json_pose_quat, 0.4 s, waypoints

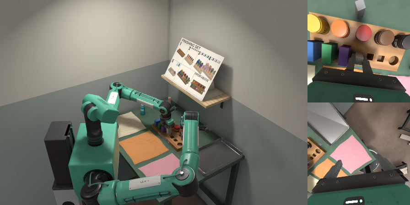R 534 68 266, 0 0 -100, 0 -100 0, 110. L 467 502 62, 14 8 -99, 49 -87 0, 22. Base. Camera 299 -1094 1321, 3 84 -54, 100 -5 -1
{"right": {"position": [0.534, 0.068, 0.266], "rotation": [0.001, 1.000, 0.000, -0.001], "gripper": 0.110}, "left": {"position": [0.467, 0.502, 0.062], "rotation": [0.019, -0.964, -0.255, -0.080], "gripper": 0.022}, "base": [0.000, 0.000, 0.000]}

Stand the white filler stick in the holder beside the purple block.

{"right": {"rotation": [0.000, 1.000, 0.000, -0.001]}, "left": {"position": [0.468, 0.502, 0.052], "gripper": 0.018}}
